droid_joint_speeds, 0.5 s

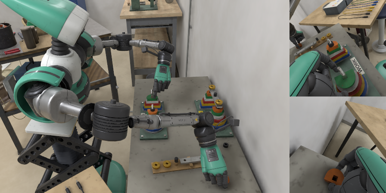R joints 111 37 -123 73 67 -79 139, 654 -351 835, 28 -1 -96, -1 -100 0, 15, tips 15 26 124, 15 68 125, 6 43 73, -10 40 66, -22 39 59. L joints 83 48 -69 102 116 -76 -36, 434 72 929, -25 -6 -97, 1 100 -6, 29, tips 15 -17 124, 15 -78 126, 7 -43 67, -10 -40 59, -22 -41 52. Torso joints 197. Base. Camera 423 -851 1531, -3 83 -56, 100 1 -5

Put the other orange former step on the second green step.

[0.31, 0.17, 0.04, 0.71, -0.08, -0.13, -0.07, 1.00, -0.002, -0.004, 0.001, -0.001, 0.005, 0.001, 0.000, 0.000, -0.007, 0.000, 0.000, -0.005, -0.001, 0.000, -0.006, 0.02, 0.11, 0.07, -0.14, -0.05, -0.03, -0.10, 0.71, 0.000, 0.003, 0.000, 0.000, 0.000, 0.000, -0.002, 0.000, 0.008, 0.000, 0.000, 0.003, -0.001, 0.002, 0.006, -0.002, 0.000, 0.000, 0.000]
